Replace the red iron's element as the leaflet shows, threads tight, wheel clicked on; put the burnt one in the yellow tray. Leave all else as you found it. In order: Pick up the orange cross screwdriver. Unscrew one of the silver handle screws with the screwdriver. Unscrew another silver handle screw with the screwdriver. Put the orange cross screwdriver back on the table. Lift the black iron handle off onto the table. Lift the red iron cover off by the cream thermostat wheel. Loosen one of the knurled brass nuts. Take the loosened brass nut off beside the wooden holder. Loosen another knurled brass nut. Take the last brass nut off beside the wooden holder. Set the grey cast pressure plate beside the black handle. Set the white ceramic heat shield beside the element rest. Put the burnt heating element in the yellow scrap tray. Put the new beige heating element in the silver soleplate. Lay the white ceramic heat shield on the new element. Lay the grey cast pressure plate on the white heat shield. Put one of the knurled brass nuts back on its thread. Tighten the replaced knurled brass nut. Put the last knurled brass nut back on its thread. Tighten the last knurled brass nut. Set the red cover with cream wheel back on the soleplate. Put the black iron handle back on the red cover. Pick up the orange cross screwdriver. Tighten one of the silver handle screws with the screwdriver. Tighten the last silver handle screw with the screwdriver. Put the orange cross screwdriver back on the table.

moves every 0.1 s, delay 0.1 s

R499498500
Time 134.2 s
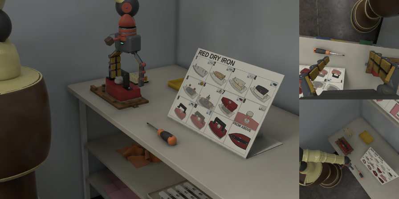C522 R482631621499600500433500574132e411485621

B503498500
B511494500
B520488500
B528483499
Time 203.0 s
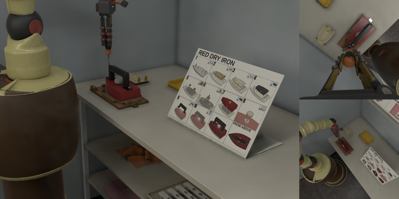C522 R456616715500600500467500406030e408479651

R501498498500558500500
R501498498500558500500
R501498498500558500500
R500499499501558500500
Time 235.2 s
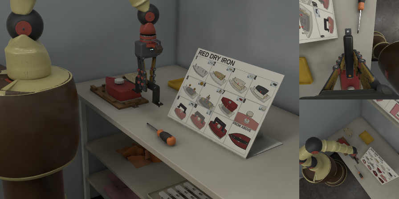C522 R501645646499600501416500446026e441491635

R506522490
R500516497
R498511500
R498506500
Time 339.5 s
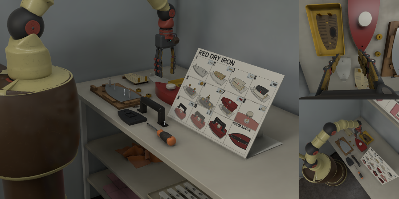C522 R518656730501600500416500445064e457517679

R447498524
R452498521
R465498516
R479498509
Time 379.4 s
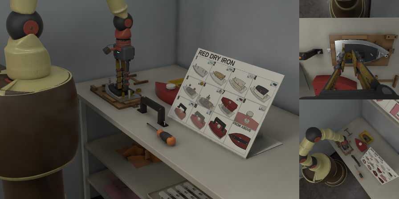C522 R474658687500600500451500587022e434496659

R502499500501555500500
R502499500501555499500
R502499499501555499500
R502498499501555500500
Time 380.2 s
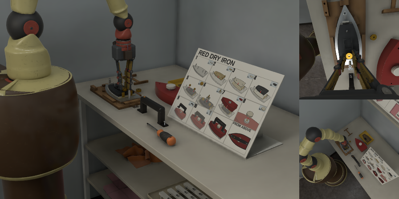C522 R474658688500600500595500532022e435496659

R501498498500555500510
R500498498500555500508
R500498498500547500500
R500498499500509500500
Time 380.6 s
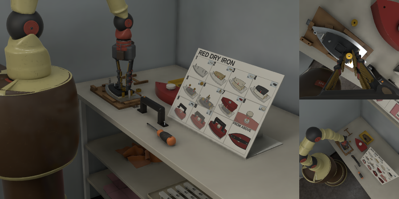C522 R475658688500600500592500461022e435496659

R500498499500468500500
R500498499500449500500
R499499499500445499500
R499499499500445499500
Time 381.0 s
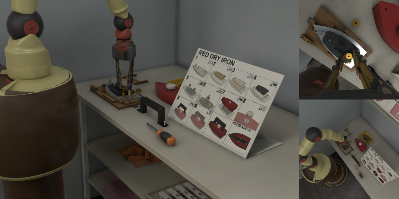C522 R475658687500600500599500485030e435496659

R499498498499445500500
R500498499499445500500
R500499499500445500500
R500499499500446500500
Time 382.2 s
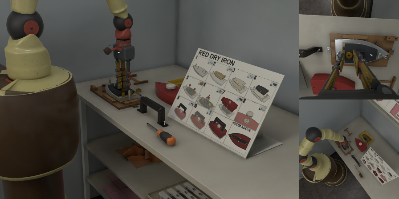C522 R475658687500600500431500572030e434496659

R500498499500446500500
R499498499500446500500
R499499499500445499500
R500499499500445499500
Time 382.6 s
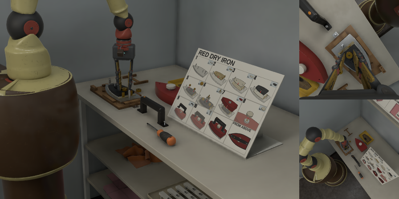C522 R475658687500600500400500498030e435496659

R500499499500446500500
R500498499500446500500
R499499499500445500500
R499498499500445499500
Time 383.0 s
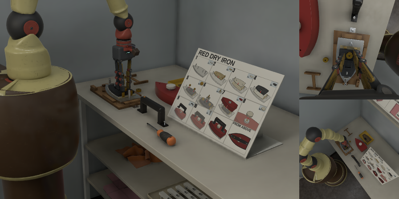C522 R475658687500600500434500425030e435496659

R500498499500445499485
R500498499500445500500
R500499499500450500500
R500499499500469500500
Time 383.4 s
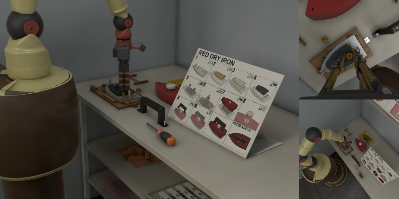C522 R475658687500600500521500402030e435496658

R499499499500489500500
hold
hold
R499498499500500500500
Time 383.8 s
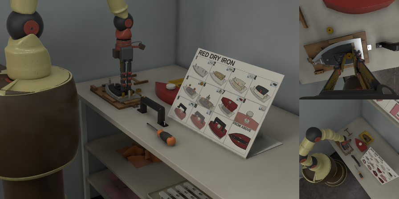C522 R475658687500600500538500408023e435496659

hold
R500498499500500500490
hold
hold
hold
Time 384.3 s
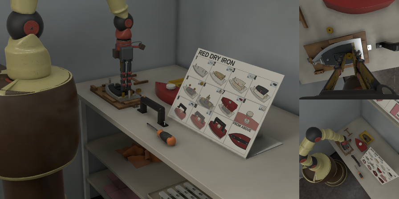C522 R475658687500600500538500408022e435496659

hold
hold
hold
R499498499500523500500
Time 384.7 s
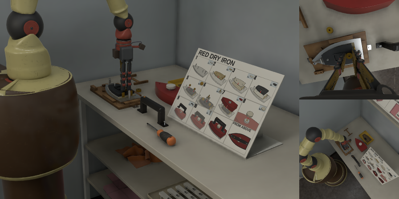C522 R475658687500600500538500408022e435496659

R499498499500546500500
R499498499500554500500
R499498499500554500500
R499498499500555500500
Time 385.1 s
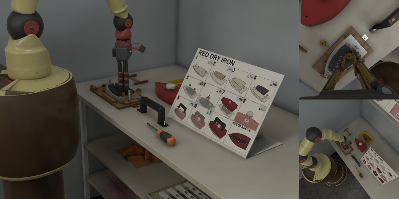C522 R475658687500600500475500403022e434496659

R499498499501555501500
R499498499501555501500
R499498500501555500500
R499498500500554500500
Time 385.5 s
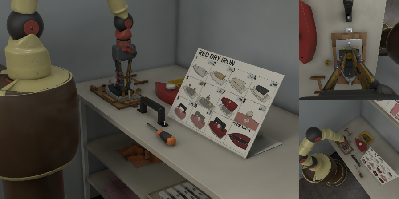C522 R475658687500600500412500453022e435496658

R499498500500554500500
R500498500501555500500
R500498500501555500500
R500498500501555500500
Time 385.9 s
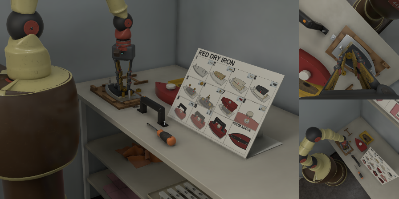C522 R474658687500600500410501543022e434496659

R500498500501555500500
R500498500501554500500
R501498500501554500500
R501498500501555500500
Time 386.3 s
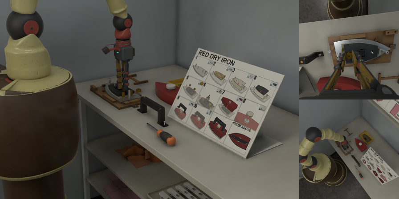C522 R474658687500600499460501592022e434496659

R501498500501555500500
R501498500501555500500
R501498499501555500500
R501498499501555499500
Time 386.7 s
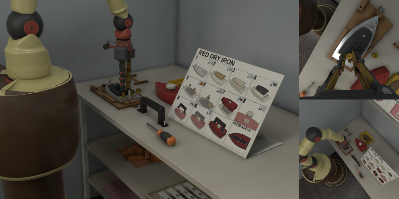C522 R474658687499600499541501591022e435496659

R501498499501554499500
R501498499501554499500
R501498499501555499500
R501498499501555499500
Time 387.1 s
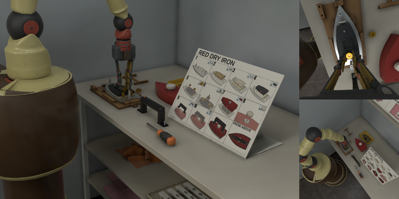C522 R474658687500600500595500532022e435496659

R501498499500555500510
R501498498500555500508
R500498498500547499500
R500498498500509499500
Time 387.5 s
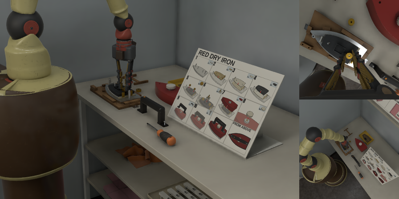C522 R475658687500600500588500452024e435496659

R499498499500468500500
R499499499500448500500
R500499499500445500500
R500499499500445500500
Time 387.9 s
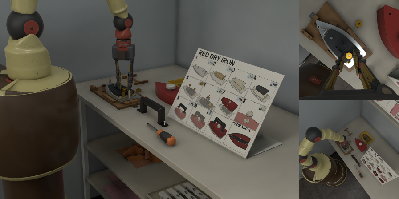C522 R475658687500600500600500496030e434496659

R500498499500445500500
R499498499500445500500
R499498499500446499500
R499499499500446499500
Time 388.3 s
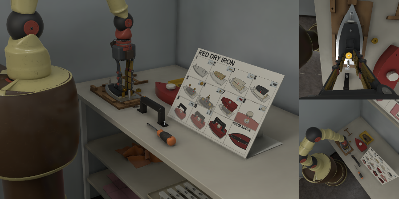C522 R475658687500600500571500571030e434496658

R500499499500445500500
R500499499499445500500
R500498499499446500500
R499498499500446500500
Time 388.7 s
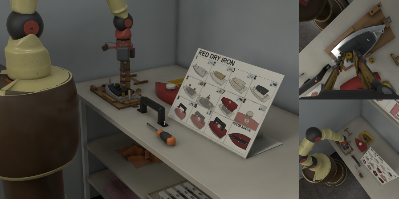C522 R475658687500600500496500600030e434496659

R500499499500445500500
R500499499500445500500
R500499499500445500500
R500498499500446499500
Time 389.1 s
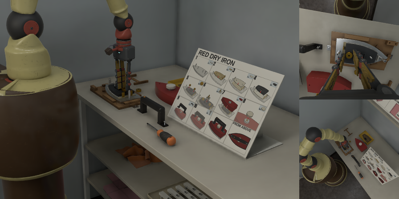C522 R475658687500600500423500564030e435496659

R499498499500446499500
R499498499500445500500
R500499499500445500500
R500499499500445499500
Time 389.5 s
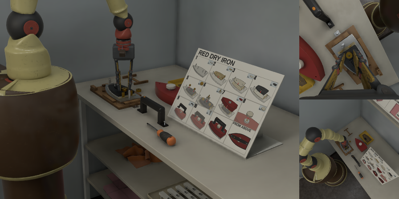C522 R475658687500600500401500487030e434496658

R499499499500445499500
R499498499499446500500
R500498499499446500500
R500499499500445500500
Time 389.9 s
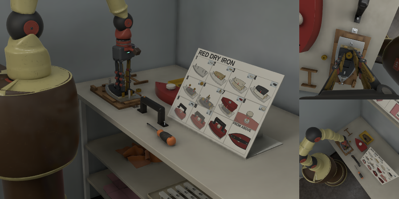C522 R474658687500600500442500418030e434496658

R500499499500445500485
R500499499500446499500
R500498499500449499500
R499498499500468500500
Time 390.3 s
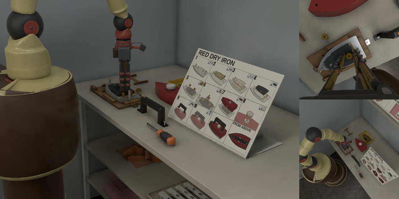C522 R475658687500600500520500402027e434496659

hold
hold
hold
hold
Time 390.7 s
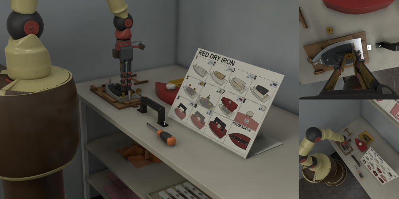C522 R475658687500600500538500408022e434496659

R499498499500500500490
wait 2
R499498499500523500500
R499498499501546500500
R499498499501554501500
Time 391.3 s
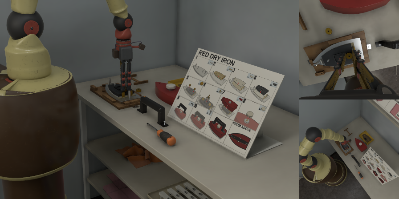C522 R475658687500600500525500403022e434496659

R499498499501554501500
R499498500500555501500
R499498500500555500500
R499498500501555500500
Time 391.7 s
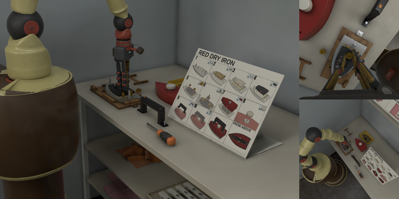C522 R475658687500600500446500416022e434496659

R499499500501554500500
R500498500501554500500
R500498500501555500500
R500498500501555500500
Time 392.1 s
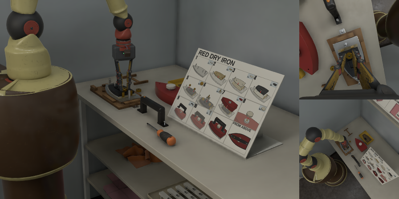C522 R475658687500600500402500482022e434496659

R500498500501555500500
R500498501501555500500
R501498501501555500500
R501498500501554500500
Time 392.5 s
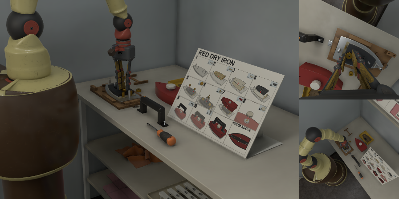C522 R474658687500600500421500561022e434496659

R501498500501554500500
R501498500501555500500
R501498500501555500500
R501498500501555499500
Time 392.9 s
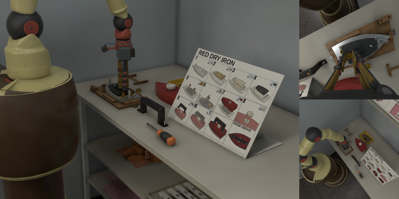C522 R474658687500600499491501600022e434496659

R501498499501555499500
R502498499501554499500
R501498499501554500500
R501498499501555499500
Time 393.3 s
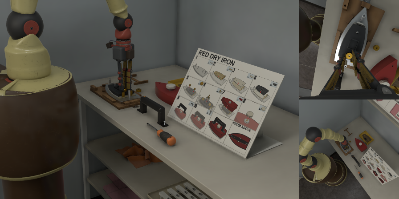C522 R474658687500600499567501574022e435496659

R501498499501555499500
R501498498501555499500
R501498498500555500510
R501499498500555500508
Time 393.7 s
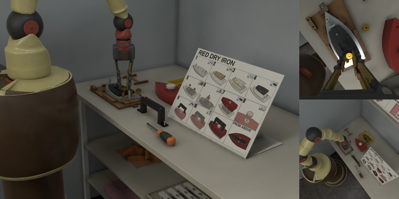C522 R474658687500600500600500501022e435496659

R500499498500547500500
R500498498500508499500
R500498499500467499500
R500499499500449500500
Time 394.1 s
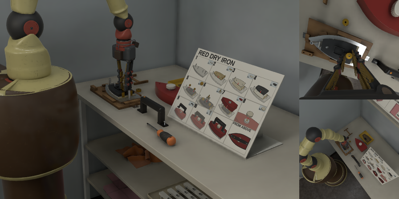C522 R475658687500600500586500449024e434496658

R499499499499446500500
R499499499499445500500
R499498499500445500500
R500498499500445500500
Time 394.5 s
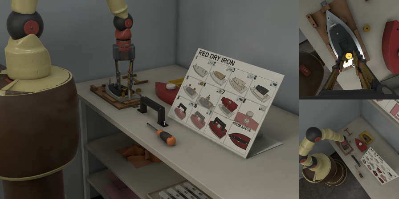C522 R475658687500600500596500526030e434496659

R500499499500445500500
R500499499500446500500
R500499499500446500500
R499498499500445500500
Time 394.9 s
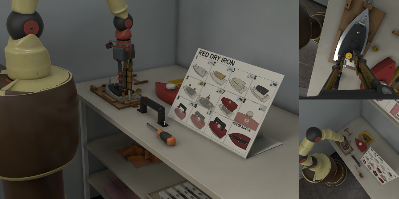C522 R475658687500600500546500589030e435496659

R499498499500445500500
R500499499500445499500
R500499499500446499500
R499499498500446500500
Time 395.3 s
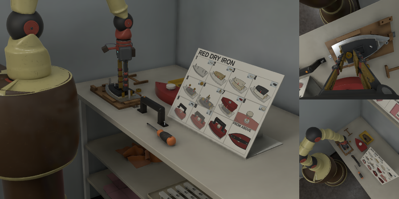C522 R475659687500600500456500590030e434496659

R500498499500445500500
R500498499499445500500
R500498499499445499500
R499499499500446499500
